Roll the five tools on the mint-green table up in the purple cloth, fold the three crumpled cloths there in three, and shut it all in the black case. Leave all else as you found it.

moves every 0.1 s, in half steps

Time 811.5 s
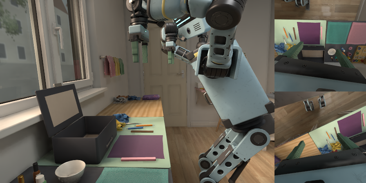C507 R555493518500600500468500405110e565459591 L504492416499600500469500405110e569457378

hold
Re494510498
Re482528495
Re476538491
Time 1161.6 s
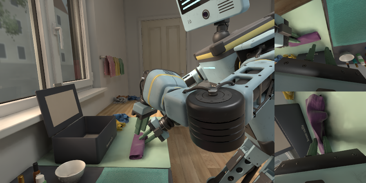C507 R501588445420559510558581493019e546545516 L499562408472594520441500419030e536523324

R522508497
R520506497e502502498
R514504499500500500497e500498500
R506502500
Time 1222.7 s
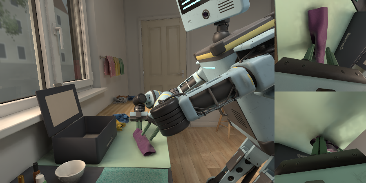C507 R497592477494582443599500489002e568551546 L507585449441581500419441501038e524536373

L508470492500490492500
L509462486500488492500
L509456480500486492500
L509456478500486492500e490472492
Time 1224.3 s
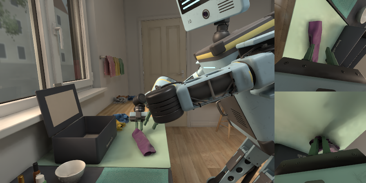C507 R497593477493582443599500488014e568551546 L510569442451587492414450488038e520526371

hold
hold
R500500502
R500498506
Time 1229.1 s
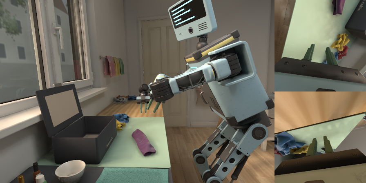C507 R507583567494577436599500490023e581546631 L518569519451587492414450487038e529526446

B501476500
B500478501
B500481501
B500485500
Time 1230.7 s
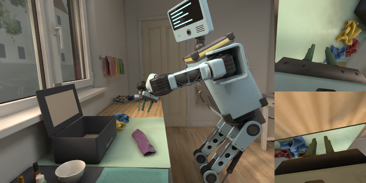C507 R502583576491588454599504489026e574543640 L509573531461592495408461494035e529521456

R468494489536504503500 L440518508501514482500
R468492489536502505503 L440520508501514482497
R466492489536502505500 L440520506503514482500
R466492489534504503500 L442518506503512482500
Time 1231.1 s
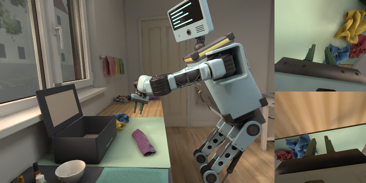C507 R495581574488597479599509488029e563538631 L496577533474597499403474503032e529521458

R470492489530504503500 L448516506501512484500
R476492491526502503500 L454514508502510488500
R482494495520502503500 L466510505502508490500
R488496496514502501500 L478506503500506494497
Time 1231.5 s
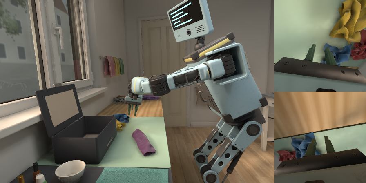C507 R489580572486599500598514488029e556534623 L485580534486599502402486511032e529522464

L490502500
L498500500500500500500
R500500500 L500500500
hold
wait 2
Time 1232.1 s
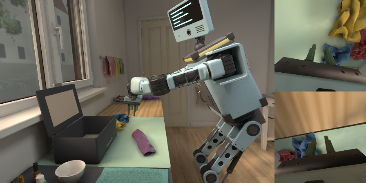C507 R489580572486599501598514488029e555534621 L484581534486599502402486512029e529522465

R490504500500498500500 L492502502500504500497
R478508503500496500492 L482506505500508500500
R468512503500496498500 L472512509500512498495
R464518503500496498488 L468516509498514498489
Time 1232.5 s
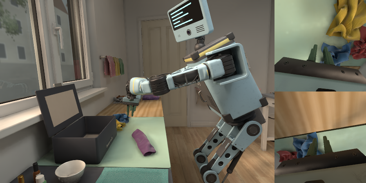C507 R485581572487599501599513490021e553533618 L481582535487599502402487517021e529522468

R466524503500494498500 L470522509498518498500
R470526503500494498495 L474526509500520498494
R476528503500494498500 L480530507500518498500
R482532501502494498500 L484530505500518498500
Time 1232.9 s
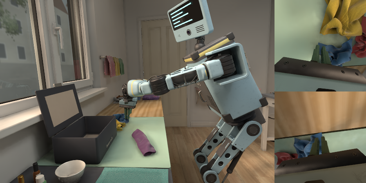C507 R478587573489599500599511494009e551533613 L476587537490599503405489530008e530523476

R490532500 L490530502500512500500
R496528500 L496528502
R500522500 L500524502
R500516500 L500516500
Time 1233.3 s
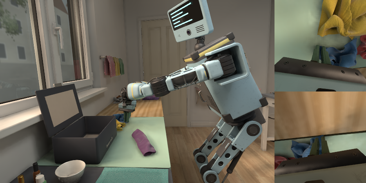C507 R477593573489599501599511496009e550534610 L475594537490599504407490535008e531525479

R500508500
hold
R500500500500500500497 L500500500
hold
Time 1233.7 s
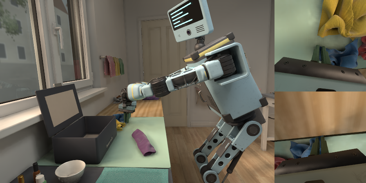C507 R477594573489599501599511496006e550535609 L475594537490599504407489535008e532526479

R500500500498500500507
hold
R500500500500500500500
hold
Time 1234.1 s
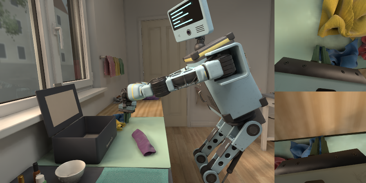C507 R477594573489599500599511496007e551535610 L475594537490599504407489535008e532526479

hold
hold
hold
R500502500 L498502500
hold
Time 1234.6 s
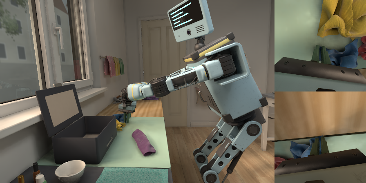C507 R477594573489599501599511496007e550535609 L474595537490599503407489535008e532526480

R500504500 L500504500
R500504500 L500504500
L500504500
R500504500500500500505 L498504500500500500504
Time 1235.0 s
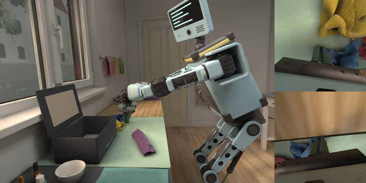C507 R477594573489599501599511496007e551535609 L474595537490599504407489535008e532526480

R498504500 L496504502
R496504500500500500505 L496504502500500500508
R494504500 L496504502
R494504500500500500504 L494504502500500500513
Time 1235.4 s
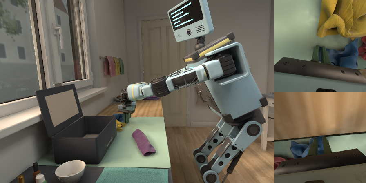C507 R476594573489599500599511496021e550535609 L474595538490599503407489535011e532526481

R494504500 L494502502
R496502502500500500504 L494502502500500500508
R494502502 L494504502
R494504502500500500505 L494502502500500500504
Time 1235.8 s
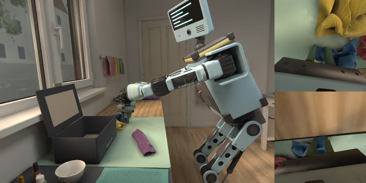C507 R475594573489599500599511496030e550534608 L473595538490599503407489535030e532525483

R494504500 L494502502
R494504500500500498500 L494502502
R496504500500500494500 L496504502498500496500
R498504500502500490500 L496504502496500490500
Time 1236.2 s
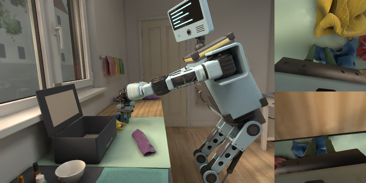C507 R474594573492600500600508496030e549533605 L472595538493600502407492535030e533525487

R498504502502500488500 L498502506496502488500
R498504500499500486500 L500502500498500492500
R500504500
hold
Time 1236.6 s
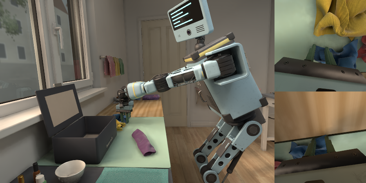C507 R474594573500600500600500496030e546530599 L472595538498600501406497535030e537522499

hold
hold
L500504498
L504504494500500504500
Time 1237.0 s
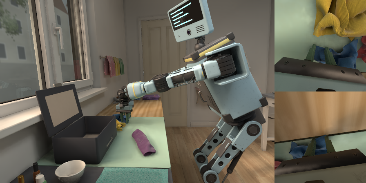C507 R474594573499600500600501496030e546531599 L472595538497600501406497535030e537522499

L512500496502500508500
L518500495504502512500
L516502495507502514490
L512504498504500510490
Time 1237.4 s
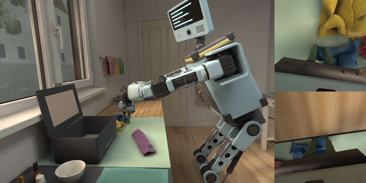C507 R474594573499600500600501496030e546531599 L475595537488599504407487535020e532526479

L510506498502500504493
L508506498
L508506496500500498494
L510506496
